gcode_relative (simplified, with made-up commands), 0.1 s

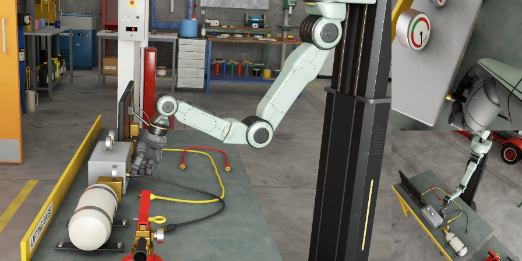R 722 -60 47, 56 47 -68, -28 -66 -69, 5, tips 20 39 128, 24 74 131, 8 54 76, -13 52 67. Base. Camera 1217 1475 632, -41 -88 -25, -91 41 5

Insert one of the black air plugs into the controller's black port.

G91 G1 X-7.7 Y4.5 Z14.3 A-1.8 B0.4 C1.3 S5.0
M100 (thumb) -0.1 -1.7 -0.5
